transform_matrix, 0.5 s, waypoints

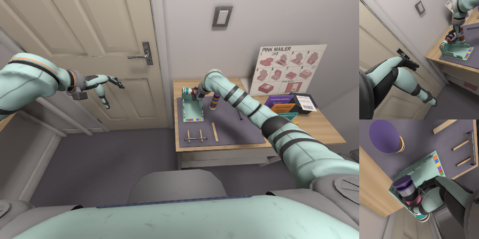R 591 -123 934, 85 28 -45, -50 11 -86, 29, tips 13 18 105, 20 60 106, 5 59 105. L 424 221 1098, 3 -19 -98, -93 36 -10, 81, tips 13 10 103, 18 -89 104, 3 -90 105. Base. Camera 94 -3 1433, 53 -4 -85, -6 -100 0
right matrix: 0.195 -0.497 0.846 0.591 -0.952 0.110 0.284 -0.123 -0.235 -0.861 -0.452 0.934; gripper: 0.029; thumb: 0.013 0.018 0.105; index: 0.020 0.060 0.106; middle: 0.005 0.059 0.105
left matrix: -0.370 -0.928 0.029 0.424 -0.914 0.359 -0.191 0.221 0.167 -0.097 -0.981 1.098; gripper: 0.081; thumb: 0.013 0.010 0.103; index: 0.018 -0.089 0.104; middle: 0.003 -0.090 0.105
base: 0.000 0.000 0.000

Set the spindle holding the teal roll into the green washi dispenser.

right matrix: 0.285 -0.461 0.840 0.595 -0.946 0.005 0.323 -0.115 -0.153 -0.887 -0.435 0.918; gripper: 0.014; thumb: 0.015 0.044 0.096; index: 0.018 0.046 0.102; middle: 0.005 0.046 0.101
